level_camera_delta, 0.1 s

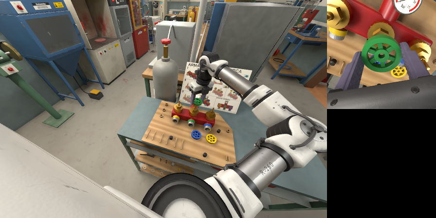R 194 419 467, 0 100 -1, 93 0 36, 57. Base. Camera 599, 0 72 69, 100 0 0

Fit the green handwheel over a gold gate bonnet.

R499503500500500500495 B500500500
